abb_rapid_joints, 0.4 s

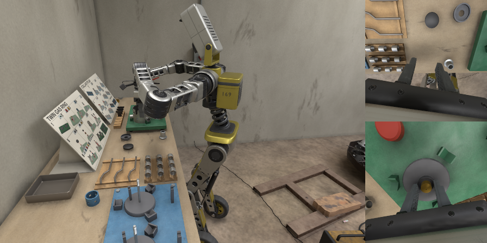R joints 92 18 -107 59 -80 77 25, 568 -130 70, 0 0 -100, -26 97 0, 33. L joints 90 84 -70 134 -76 104 -112, 290 310 205, 0 0 -100, 28 -96 0, 42. Torso joints 429. Base. Camera -228 1124 571, 33 -86 -40, -93 -36 1
T_ROB_R: MoveAbsJ [92.2,17.8,-106.8,59.2,-79.8,77.5,24.9], vmax, fine, tool0;
T_ROB_R: g_MoveTo 32.6;
T_ROB_L: MoveAbsJ [89.7,83.6,-70.1,133.6,-76.5,104.1,-112.5], vmax, fine, tool0;
T_ROB_L: g_MoveTo 41.9;
Set_torso [429.0];
Set_base [0.0,0.0,0.0];

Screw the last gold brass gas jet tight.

T_ROB_R: MoveAbsJ [92.2,18.0,-106.4,59.6,-80.3,77.7,-24.3], vmax, fine, tool0;
T_ROB_L: MoveAbsJ [89.9,83.6,-70.0,133.5,-76.3,104.3,-112.4], vmax, fine, tool0;
Set_torso [427.5];
Set_base [0.1,0.1,0.0];
